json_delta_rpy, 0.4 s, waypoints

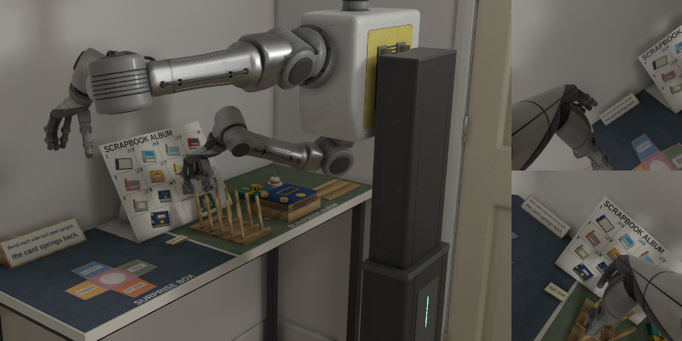R 520 47 148, -1 -1 -100, 100 4 -1, 25, tips 15 21 123, 17 77 124, 6 47 80, -11 43 71. L 575 420 338, 0 0 -100, -100 0 0, 104, tips 9 10 133, 25 -112 135, 6 -113 135, -11 -113 131. Base. Camera -759 1417 766, 59 -76 -29, -79 -62 0

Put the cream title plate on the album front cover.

{"right": {"position": {"x": 24.6, "y": 63.7, "z": -85.8}, "rotation": {"roll": 0.3, "pitch": -0.2, "yaw": 0.1}, "grip": 0.23, "thumb": {"thumb_x": -0.1, "thumb_y": 1.9, "thumb_z": -0.5}, "index": {"index_x": -0.1, "index_y": 1.6, "index_z": 0.0}, "middle": {"middle_x": 0.5, "middle_y": 0.0, "middle_z": 0.3}, "ring": {"ring_x": 0.0, "ring_y": 0.0, "ring_z": 1.0}}, "left": {"position": {"x": -0.5, "y": 0.3, "z": 0.0}, "rotation": {"roll": -0.1, "pitch": 0.0, "yaw": 0.0}}, "base": {"forward": -0.1, "left": 0.0, "turn_left": 0.0}}
